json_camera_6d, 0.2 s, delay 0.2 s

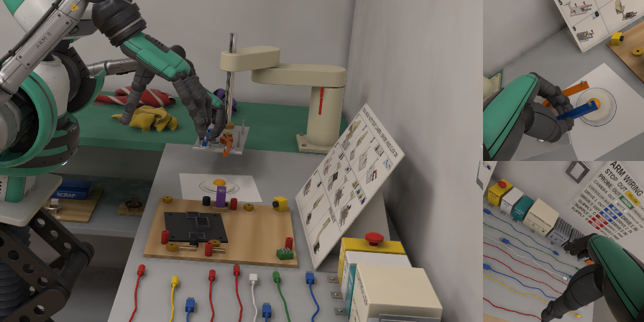R -116 -60 1215, -8 95 31, 99 9 -4, 96, tips 15 -12 123, 21 106 124, 4 106 125, -13 107 122, -28 104 102. L -89 -66 2100, -7 98 16, -100 -7 -5, 7, tips 15 -34 124, 23 -55 125, 7 -56 125, -10 -42 56, -22 -41 52. Base. Camera 713, 8 -95 -31
{"right": {"position": [-0.116, -0.060, 1.215], "rotation": [0.067, -0.302, 0.951, 0.995, 0.095, -0.040], "gripper": 0.096, "thumb": [0.015, -0.012, 0.123], "index": [0.021, 0.106, 0.124], "middle": [0.004, 0.106, 0.125], "ring": [-0.013, 0.107, 0.122], "little": [-0.028, 0.104, 0.102]}, "left": {"position": [-0.089, -0.066, 2.100], "rotation": [0.037, 0.165, -0.986, -0.997, -0.065, -0.049], "gripper": 0.007, "thumb": [0.015, -0.034, 0.124], "index": [0.023, -0.055, 0.125], "middle": [0.007, -0.056, 0.125], "ring": [-0.010, -0.042, 0.056], "little": [-0.022, -0.041, 0.052]}, "base": [0.000, 0.000, 0.000]}

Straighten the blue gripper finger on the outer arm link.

{"right": {"position": [-0.117, -0.060, 1.215], "rotation": [0.067, -0.301, 0.951, 0.995, 0.094, -0.040], "gripper": 0.096, "thumb": [0.015, -0.012, 0.123], "index": [0.021, 0.106, 0.124], "middle": [0.004, 0.106, 0.125], "ring": [-0.013, 0.107, 0.122], "little": [-0.028, 0.104, 0.102]}, "left": {"position": [-0.090, -0.066, 2.101], "rotation": [0.004, 0.172, -0.985, -0.998, -0.063, -0.016], "gripper": 0.000, "thumb": [0.017, -0.054, 0.116], "index": [0.021, -0.044, 0.121], "middle": [0.006, -0.047, 0.120], "ring": [-0.010, -0.042, 0.056], "little": [-0.021, -0.040, 0.052]}, "base": [0.000, 0.000, 0.000]}
